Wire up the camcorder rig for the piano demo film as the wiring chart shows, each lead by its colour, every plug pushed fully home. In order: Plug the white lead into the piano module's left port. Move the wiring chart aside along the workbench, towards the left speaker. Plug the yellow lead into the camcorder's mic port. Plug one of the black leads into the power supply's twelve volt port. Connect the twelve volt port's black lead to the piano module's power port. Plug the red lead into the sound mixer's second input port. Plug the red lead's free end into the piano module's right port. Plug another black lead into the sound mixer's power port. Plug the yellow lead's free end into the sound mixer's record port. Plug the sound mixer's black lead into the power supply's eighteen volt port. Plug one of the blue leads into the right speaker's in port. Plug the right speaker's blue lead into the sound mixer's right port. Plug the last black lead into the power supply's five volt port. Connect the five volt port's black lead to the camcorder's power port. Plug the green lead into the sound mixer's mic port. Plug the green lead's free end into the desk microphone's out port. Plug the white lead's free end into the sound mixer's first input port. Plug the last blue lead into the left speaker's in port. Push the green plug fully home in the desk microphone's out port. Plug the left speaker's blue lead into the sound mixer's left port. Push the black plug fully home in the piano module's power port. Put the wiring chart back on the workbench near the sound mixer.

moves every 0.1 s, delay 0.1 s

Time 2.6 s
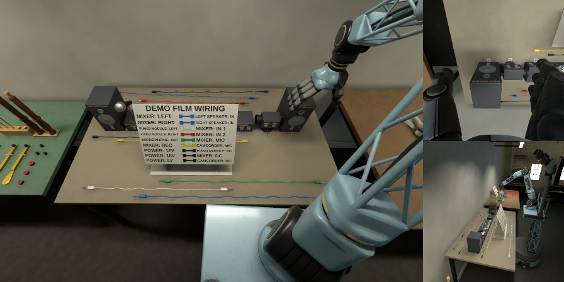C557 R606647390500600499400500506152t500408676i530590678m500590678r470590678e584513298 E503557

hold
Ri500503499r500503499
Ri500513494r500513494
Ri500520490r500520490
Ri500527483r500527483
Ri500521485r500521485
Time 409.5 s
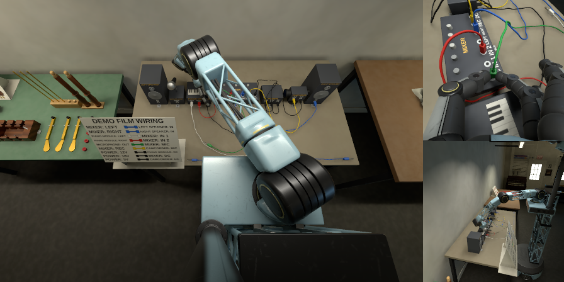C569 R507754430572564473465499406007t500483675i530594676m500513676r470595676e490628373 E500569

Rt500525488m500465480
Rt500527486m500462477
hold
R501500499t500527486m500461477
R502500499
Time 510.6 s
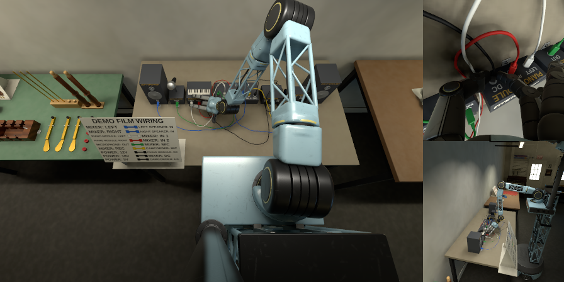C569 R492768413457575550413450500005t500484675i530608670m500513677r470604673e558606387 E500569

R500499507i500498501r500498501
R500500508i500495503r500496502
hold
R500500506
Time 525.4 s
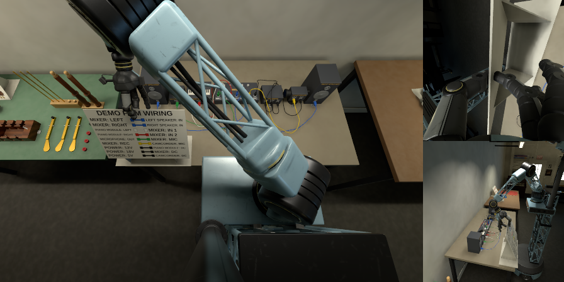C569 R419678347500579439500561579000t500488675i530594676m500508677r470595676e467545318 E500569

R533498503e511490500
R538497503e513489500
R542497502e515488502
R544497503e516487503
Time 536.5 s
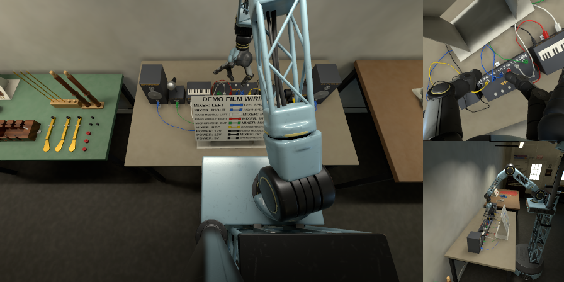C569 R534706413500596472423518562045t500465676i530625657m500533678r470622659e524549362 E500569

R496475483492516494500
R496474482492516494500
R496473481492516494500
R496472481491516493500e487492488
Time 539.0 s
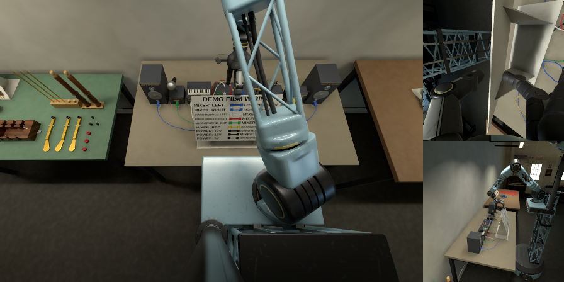C569 R528684376500579438500562579034t500470676i530625657m500527678r470624657e507540348 E500569

R500513492t500506499i500498502m500493498r500498502
R501507496t500497501i500503498m500506502r500501499
hold
Rt500497501m500505502r500502498
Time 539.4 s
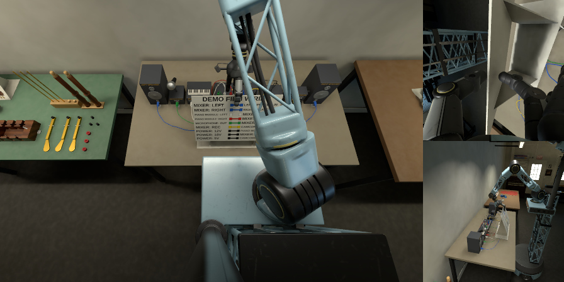C569 R528690372500579438500562579022t500475675i530624658m500521676r470623659e506542349 E500569

Rt500500501m500500501
Rt500504500m500496500
Rm500495500
Rt500505500m500495500
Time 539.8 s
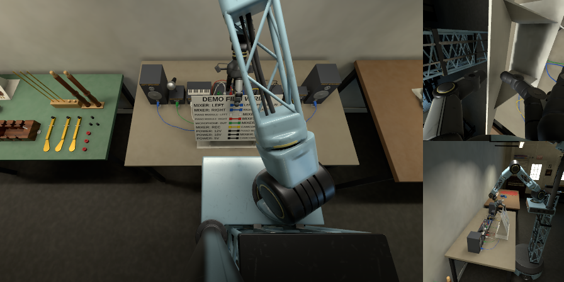C569 R528690372500579439500561579025t500475676i530625657m500523678r470622659e506542349 E500569

Rt500504500m500495500
Rt500504500m500495500
Rt500504500m500495500
Rt500504500m500495500
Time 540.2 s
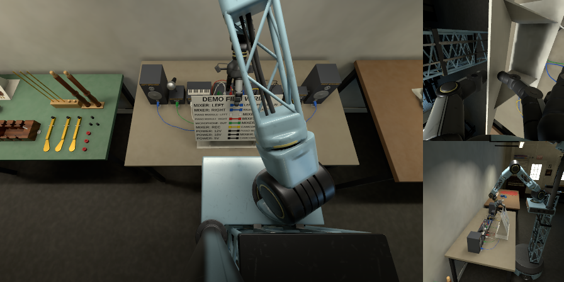C569 R528690372500579439500561579013t500480676i530625657m500516678r470622660e506542349 E500569

Rt500504500m500495500
Rt500504500m500495500
Rt500504500m500495500
Rt500504500m500495500
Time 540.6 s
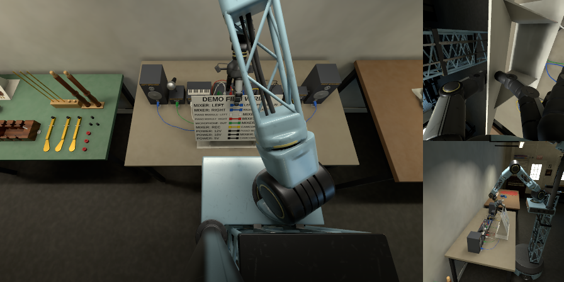C569 R528690372500579439500561579002t500485676i530625657m500510679r470622660e506542349 E500569

Rt500504500m500500499
Rt500505498i500499501m500490496r500502498
Rt500515492i500496503m500473485r500499501
Rt500525486i500492506m500459474r500495504
Rt500527484i500493506m500457471r500492506
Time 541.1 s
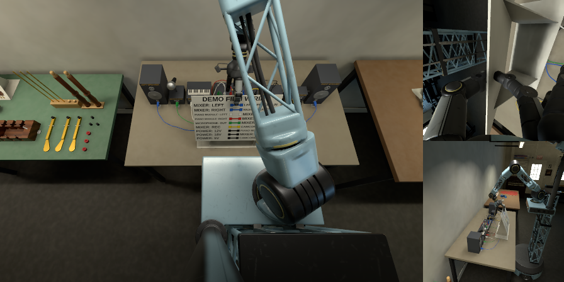C569 R528690372500579439500561579000t500487675i530620661m500508677r470620662e506542349 E500569

R500499503t500527485i500492506r500492506
R500498506i500492506r500492506
R500496511i500492506r500492505
R500495515i500492505r500493504
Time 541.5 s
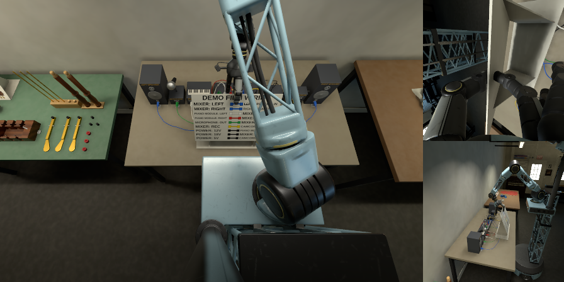C569 R528690374500579439500561579000t500488675i530611668m500508677r470609669e507543350 E500569

R500492516i500492505r500495503
R500489517i500495503r500494503
R501488516i500495503r500494503
R501490516
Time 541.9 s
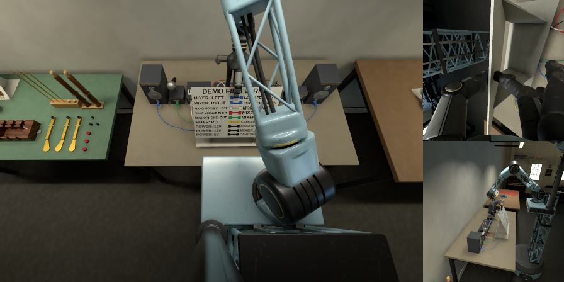C569 R528686382500579439500561579000t500488675i530603673m500508677r470601673e508543351 E500569

R500495516r500495502
R500501514e497511508
R500507510r500496502
R500510505
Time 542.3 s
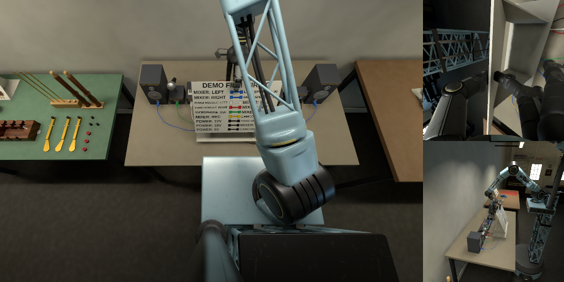C569 R528686387500579439500561579000t500488675i530601674m500508677r470596675e507547354 E500569

R500509500
R501507495
R500504491
R500502490
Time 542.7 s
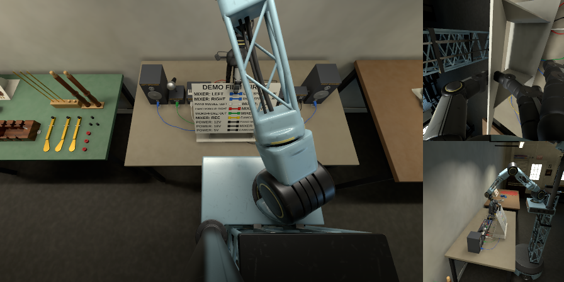C569 R528689386500579439500561579000t500488675i530601674m500508677r470595676e507548355 E500569

R500501492
R500501494
R500500497499500499500
hold
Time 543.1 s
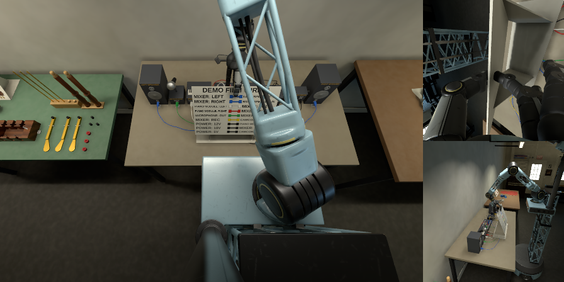C569 R528690383500579439500561579000t500488675i530601674m500508677r470595676e507547354 E500569

hold
Rt500520490m500467481
Rt500507497m500488495
Rt500499500m500499500
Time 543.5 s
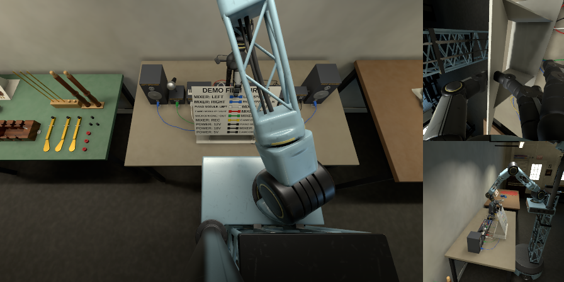C569 R528690383500579439500561579000t500488675i530601674m500508677r470595676e506547354 E500569

Rm500500499
Rt500500499m500500499
Rt500500499m500500499
Rt500498499m500502499
Rt500493500i500508495m500509500r500510495
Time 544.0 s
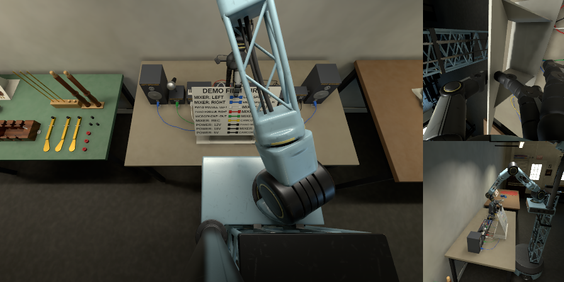C569 R528690383500579438500562579002t500485675i530601674m500511678r470595676e506547354 E500569

Rt500487500i500514491m500513500r500517491
Rt500483501i500514491m500513501r500518489
Rt500484501i500513490m500510501r500515490
Rt500493501i500509492r500512491
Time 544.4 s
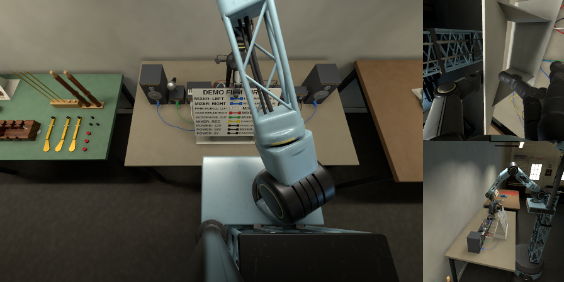C569 R528690383500579438500562579029t500471675i530615665m500524678r470612667e506547354 E500569

Rt500501500i500505496r500509492
R500497501r500505495
R500493503i500505496r500504496
R500487505i500505496r500505496
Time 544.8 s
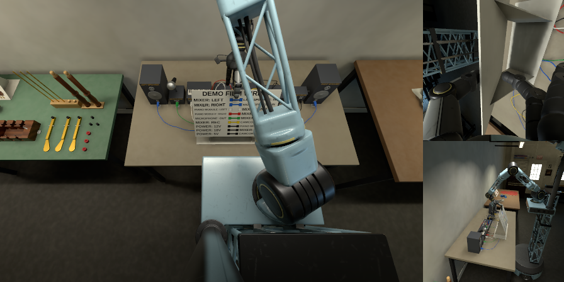C569 R528689384500579438500562579035t500468676i530620661m500527678r470620662e507547354 E500569

R501482507t500499500i500504496m500503500
R501477510500500501500t500495500m500506500r500504496
R500475512500499501500t500494500i500503497m500506500
R501478516501497501500i500503497r500501499
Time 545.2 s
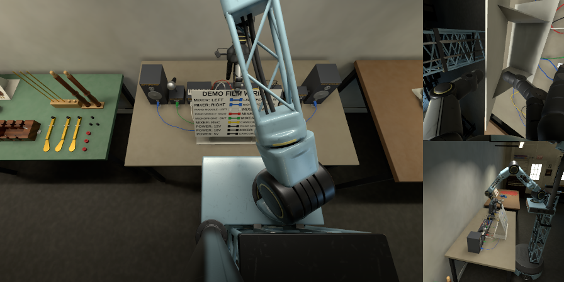C569 R528682387500579439500561579039t500468676i530621660m500530678r470624658e508544352 E500569

R502484519502494502500m500502500
R503492523503491503500e501503503
R504498527504488504500i500503497
R504502530505485505500
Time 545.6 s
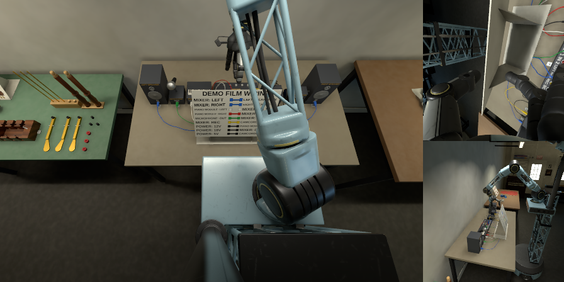C569 R529675395502581441491559580047t500463676i530620661m500534678r470625657e510542351 E500569

R504505531505484505500
R505507530506484505500i500503497
R505509528506484506500
R505511523506483506500i500503497
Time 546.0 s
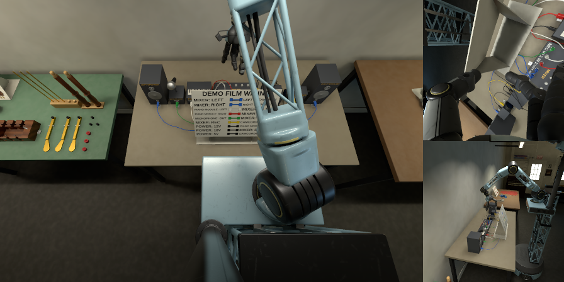C569 R531677410509586450466550579047t500463676i530619662m500534678r470625657e513546356 E500569

R504513519507483505500i500503497
R504514515507484505500i500503497
R503516511506484506500i500503497e502500501
R504518510506484505500i500505496
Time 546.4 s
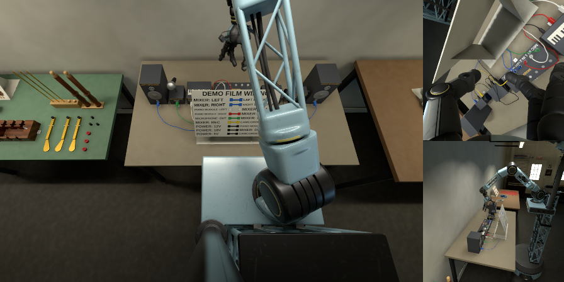C569 R533684418513591460443540572048t500463676i530616664m500534678r470625657e515547357 E500569

R503518509507484505500
R503518508507483506500
R504517508507483506500i500505495
R505518508507484505500i500504496
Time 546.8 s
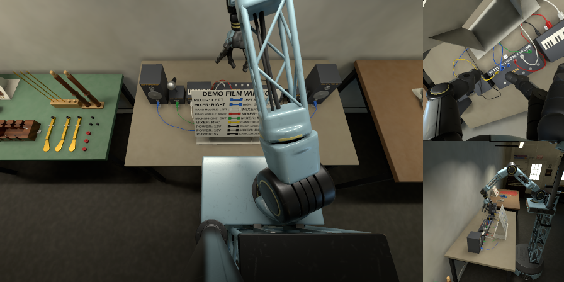C569 R534691422514594470426530560048t500463676i530621661m500534678r470625657e517547358 E500569

R504518508506484505500i500504496
R503519507506484506500i500503497
R504520508507484506500
R504523506507484506500
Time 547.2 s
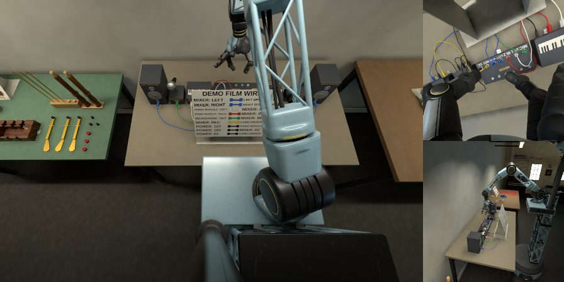C569 R536700426511598483409517539048t500463676i530620661m500534678r470625657e524547360 E500569

R503526504506484506500i500503497
R503530502506484506500i500503497
R503532501506484505500i500503497
R503529500506486505500i500507494
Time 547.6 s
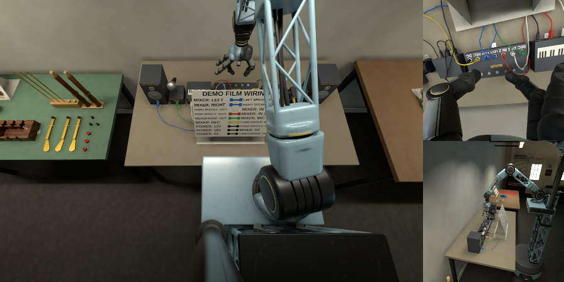C569 R537712428505600493402507517048t500463676i530618663m500534678r470625657e532551365 E500569

R502524499505489504500
R502517499503492503500i500507493
R501511499502495502500i500503497e508505504
R500505500i500502498e503502501
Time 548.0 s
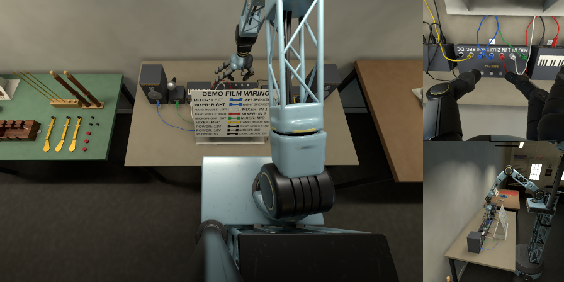C569 R538721428501600499400501502048t500463676i530623658m500534678r470625657e537554368 E500569

Ri500503497e501500500
Ri500504496
hold
hold
